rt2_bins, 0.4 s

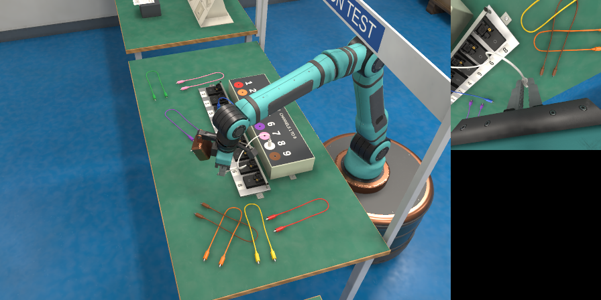R 787 303 945, 10 -5 -99, 33 94 -2, 11. Base. Camera 925 1175 1962, -11 -68 -72, -99 17 0

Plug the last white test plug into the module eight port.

0 105 105 119 157 203 136 255 128 128 128
